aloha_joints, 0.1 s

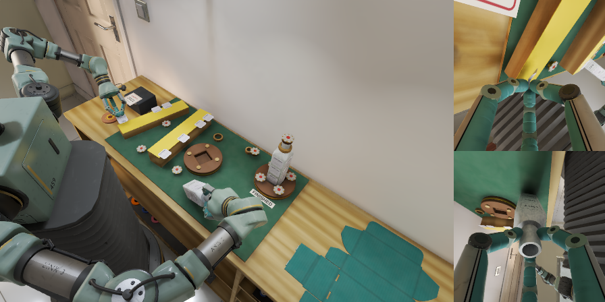R joints 90 33 -92 71 -73 95 -1, 537 -94 195, -29 65 -71, -96 -17 24, 23, tips 0 -19 146, 16 11 146, -17 11 146. L joints 74 122 -108 109 -57 68 -65, 177 476 92, 32 -63 -71, 93 7 36, 3, tips 0 9 145, 8 -5 145, -9 -5 145. Torso joints 330. Base. Camera 492 -510 898, 14 65 -75, 99 -16 4
[1.288, 2.122, -1.881, 1.910, -1.002, 1.192, -1.139, 0.02, 0.000, 0.009, 0.145, 0.008, -0.005, 0.145, -0.009, -0.005, 0.145, 1.570, 0.582, -1.606, 1.231, -1.279, 1.653, -0.017, 0.16, 0.000, -0.019, 0.146, 0.016, 0.011, 0.146, -0.017, 0.011, 0.146, 0.330, 0.000, 0.000, 0.000]

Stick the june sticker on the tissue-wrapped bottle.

[1.272, 2.132, -1.777, 2.010, -0.982, 1.185, -1.033, 0.01, 0.000, 0.009, 0.145, 0.007, -0.004, 0.145, -0.009, -0.005, 0.144, 1.569, 0.581, -1.606, 1.228, -1.278, 1.655, -0.021, 0.06, 0.002, -0.001, 0.137, -0.007, -0.004, 0.131, 0.009, -0.002, 0.130, 0.330, 0.000, 0.000, 0.000]
